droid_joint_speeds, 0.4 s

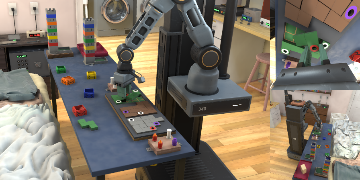R joints 96 22 125 0 33 41, 21 -364 59, 0 0 -100, 68 -74 0, 26. Torso joints 358. Base. Camera 1347 -699 707, -87 25 -42, 27 96 3

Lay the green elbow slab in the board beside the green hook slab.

[-0.02, -0.15, 0.28, 0.00, -0.12, -1.53, 0.83, 0.000, 0.000, 0.000, 0.000]
